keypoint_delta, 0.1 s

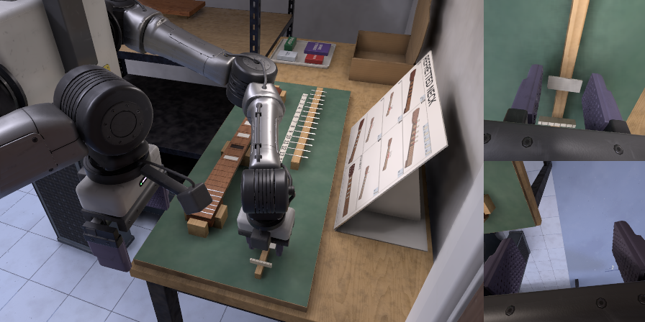R -139 364 325, 0 100 0, -29 0 -96, 94. L 43 590 487, 6 98 20, 95 0 -31, 44. Base. Camera 638, -1 62 78, 100 1 0

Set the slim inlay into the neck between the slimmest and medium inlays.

R500500500 L500500500484499505516500495 B500500500
